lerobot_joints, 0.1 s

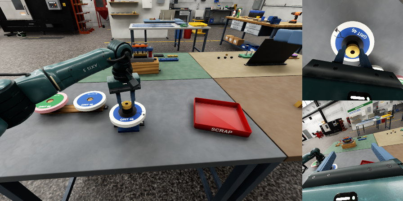R joints 31 49 34 142 -114 88 24, 390 -334 1256, 98 21 -7, 20 -98 -7, 110. L joints 89 13 -80 65 -95 99 -114, 558 60 978, 0 0 -100, -25 97 0, 39. Torso joints 369. Base. Head -4 36. Camera 117 -6 1313, 81 -6 -59, -7 -100 0
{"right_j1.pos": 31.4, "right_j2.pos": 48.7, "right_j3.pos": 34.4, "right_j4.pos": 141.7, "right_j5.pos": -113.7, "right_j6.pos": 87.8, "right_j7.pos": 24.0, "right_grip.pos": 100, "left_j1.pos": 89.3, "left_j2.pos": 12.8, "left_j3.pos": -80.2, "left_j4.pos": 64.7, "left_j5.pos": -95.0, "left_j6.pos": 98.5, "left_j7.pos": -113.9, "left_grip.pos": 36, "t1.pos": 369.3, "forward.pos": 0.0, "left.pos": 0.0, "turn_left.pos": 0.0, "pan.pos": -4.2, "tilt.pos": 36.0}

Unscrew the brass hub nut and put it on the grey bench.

{"right_j1.pos": 31.4, "right_j2.pos": 48.7, "right_j3.pos": 34.4, "right_j4.pos": 141.7, "right_j5.pos": -113.7, "right_j6.pos": 87.8, "right_j7.pos": 24.0, "right_grip.pos": 100, "left_j1.pos": 89.1, "left_j2.pos": 12.7, "left_j3.pos": -79.7, "left_j4.pos": 64.5, "left_j5.pos": -95.4, "left_j6.pos": 98.9, "left_j7.pos": -84.1, "left_grip.pos": 27, "t1.pos": 369.4, "forward.pos": 0.0, "left.pos": 0.0, "turn_left.pos": 0.0, "pan.pos": -4.3, "tilt.pos": 35.9}
